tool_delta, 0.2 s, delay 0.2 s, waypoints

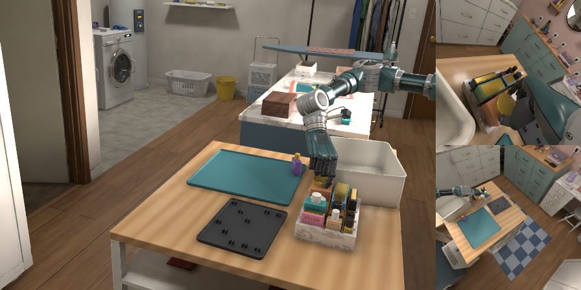R 322 512 1055, 0 100 -2, 18 -1 -98, 29, tips 14 16 124, 15 76 125, 7 45 63, -10 43 55, -22 42 51. Base. Camera 618, 2 37 93, 100 -4 0

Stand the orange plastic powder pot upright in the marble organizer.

R500500505500500500485t501525494i503475494m500500501r500499501l500500500 B500500500
